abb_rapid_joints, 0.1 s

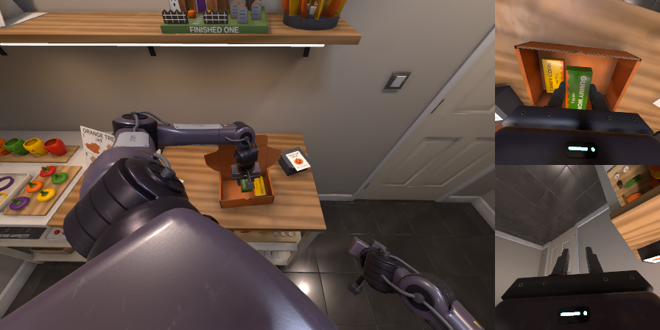R joints 50 38 -85 103 -30 -57 105, 514 -61 133, 60 10 -79, -17 98 -1, 32. L joints 26 70 -48 98 -70 -28 161, 406 407 110, 8 12 -99, -82 58 0, 44. Torso joints 932. Base. Head 48 50. Camera 107 59 778, 43 48 -77, 74 -67 0
T_ROB_R: MoveAbsJ [50.2,37.6,-85.1,102.7,-30.2,-56.5,105.3], vmax, fine, tool0;
T_ROB_R: g_MoveTo 31.5;
T_ROB_L: MoveAbsJ [26.3,69.9,-47.6,98.4,-70.2,-28.4,161.2], vmax, fine, tool0;
T_ROB_L: g_MoveTo 44.1;
Set_torso [931.6];
Set_base [0.0,0.0,0.0];
Set_head [48.1,50.0];

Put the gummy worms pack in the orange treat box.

T_ROB_R: MoveAbsJ [50.2,37.5,-85.1,102.6,-30.3,-56.5,105.3], vmax, fine, tool0;
T_ROB_L: MoveAbsJ [24.6,66.8,-49.2,93.4,-65.0,-29.8,156.5], vmax, fine, tool0;
T_ROB_L: g_MoveTo 41.0;
Set_base [-0.1,0.0,0.0];
